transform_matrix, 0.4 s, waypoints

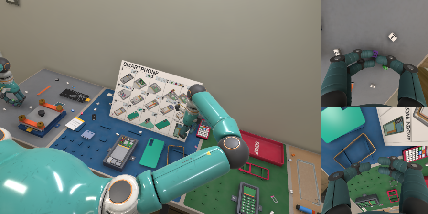R 539 -313 110, 2 1 -100, 96 -28 2, 13, tips 0 -16 129, 12 15 131, -12 15 130. L 464 589 11, -2 1 -100, -26 97 1, 2, tips 0 11 130, 12 -11 132, -12 -6 130. Base. Camera -211 -378 881, 74 20 -65, 33 -94 9
right matrix: 0.284 0.959 0.018 0.539 0.959 -0.284 0.008 -0.313 0.013 0.015 -1.000 0.110; gripper: 0.013; thumb: 0.000 -0.016 0.129; index: 0.012 0.015 0.131; middle: -0.012 0.015 0.130
left matrix: -0.966 -0.258 -0.020 0.464 -0.258 0.966 0.009 0.589 0.016 0.014 -1.000 0.011; gripper: 0.002; thumb: 0.000 0.011 0.130; index: 0.012 -0.011 0.132; middle: -0.012 -0.006 0.130
base: 0.000 0.000 0.000

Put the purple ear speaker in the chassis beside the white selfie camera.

right matrix: 0.284 0.959 0.018 0.539 0.959 -0.284 0.008 -0.313 0.012 0.015 -1.000 0.110; thumb: 0.000 -0.016 0.130; index: 0.012 0.014 0.131; middle: -0.012 0.014 0.130
left matrix: -0.967 -0.253 -0.020 0.466 -0.253 0.967 0.010 0.582 0.017 0.014 -1.000 0.068; gripper: 0.000; thumb: 0.000 0.007 0.128; index: 0.012 -0.006 0.129; middle: -0.012 -0.005 0.130
